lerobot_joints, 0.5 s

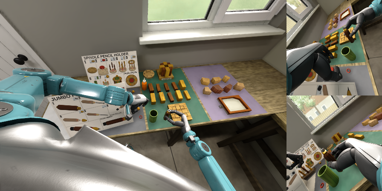R joints 5 19 -40 87 135 -11 -37, 410 16 120, 10 98 -17, 100 -10 0, 17, tips 15 29 124, 24 61 125, 6 61 125. L joints 51 60 -83 132 23 -60 59, 360 172 154, 0 0 -100, -90 43 0, 20, tips 17 -22 107, 17 -71 108, 6 -43 74. Torso joints 420. Base. Head 25 53. Camera 102 32 668, 54 25 -80, 42 -91 0
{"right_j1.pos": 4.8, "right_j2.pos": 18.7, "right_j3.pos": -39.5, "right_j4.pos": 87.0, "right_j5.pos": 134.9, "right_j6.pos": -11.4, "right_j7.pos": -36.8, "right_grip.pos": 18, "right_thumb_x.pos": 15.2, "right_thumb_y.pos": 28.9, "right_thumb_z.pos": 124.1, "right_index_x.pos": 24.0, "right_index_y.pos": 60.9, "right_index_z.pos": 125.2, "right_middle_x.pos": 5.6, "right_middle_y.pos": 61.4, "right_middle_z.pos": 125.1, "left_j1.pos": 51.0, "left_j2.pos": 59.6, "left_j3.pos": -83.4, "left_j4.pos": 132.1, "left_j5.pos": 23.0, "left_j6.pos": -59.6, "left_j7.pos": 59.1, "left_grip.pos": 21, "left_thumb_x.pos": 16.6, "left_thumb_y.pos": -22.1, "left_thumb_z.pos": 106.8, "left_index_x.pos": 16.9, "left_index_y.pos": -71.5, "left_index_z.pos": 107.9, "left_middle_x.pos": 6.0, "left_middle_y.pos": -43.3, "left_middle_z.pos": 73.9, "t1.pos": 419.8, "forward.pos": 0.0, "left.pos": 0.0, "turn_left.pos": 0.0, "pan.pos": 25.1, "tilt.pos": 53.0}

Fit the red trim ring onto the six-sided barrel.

{"right_j1.pos": 4.8, "right_j2.pos": 18.7, "right_j3.pos": -39.5, "right_j4.pos": 87.1, "right_j5.pos": 134.9, "right_j6.pos": -11.3, "right_j7.pos": -36.8, "right_grip.pos": 3, "right_thumb_x.pos": 17.0, "right_thumb_y.pos": 51.3, "right_thumb_z.pos": 116.9, "right_index_x.pos": 22.3, "right_index_y.pos": 50.4, "right_index_z.pos": 121.4, "right_middle_x.pos": 5.3, "right_middle_y.pos": 51.6, "right_middle_z.pos": 120.6, "left_j1.pos": 46.4, "left_j2.pos": 56.5, "left_j3.pos": -82.8, "left_j4.pos": 129.0, "left_j5.pos": 16.1, "left_j6.pos": -62.9, "left_j7.pos": 66.6, "left_grip.pos": 21, "left_thumb_x.pos": 16.8, "left_thumb_y.pos": -21.3, "left_thumb_z.pos": 107.1, "left_index_x.pos": 16.9, "left_index_y.pos": -71.5, "left_index_z.pos": 107.9, "left_middle_x.pos": 5.8, "left_middle_y.pos": -43.6, "left_middle_z.pos": 73.7, "t1.pos": 419.8, "forward.pos": 0.5, "left.pos": -0.2, "turn_left.pos": 0.0, "pan.pos": 25.0, "tilt.pos": 53.0}
